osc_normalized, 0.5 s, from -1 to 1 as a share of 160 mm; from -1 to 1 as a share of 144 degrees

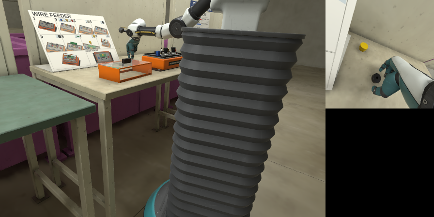R 606 -470 877, 0 0 -100, 70 -71 0, 32, tips 15 14 124, 15 79 126, 6 43 74, -10 40 66, -22 39 60. Base. Camera -1 787 1089, 25 -89 -38, -95 -30 6

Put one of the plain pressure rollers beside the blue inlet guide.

[0.000, -0.002, -0.052, 0.000, 0.000, 0.000, 0.43, -0.001, 0.031, 0.000, 0.000, -0.031, 0.000, 0.000, 0.000, 0.000, 0.000, 0.000, 0.000, 0.000, 0.000, 0.000, 0.000, 0.000, 0.000]
